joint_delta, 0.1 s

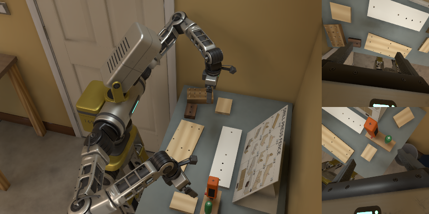R joints 116 75 -96 123 -75 78 4, 396 -244 322, 30 30 -91, 71 -71 0, 110. L joints 137 54 -123 112 -64 88 49, 389 251 321, 0 1 -100, 1 -100 -1, 110. Torso joints 469. Base. Camera 571 -899 1445, -25 64 -73, 95 30 -5

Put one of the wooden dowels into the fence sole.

R500502500501500500499500 L501499500501500501502500 B502500563
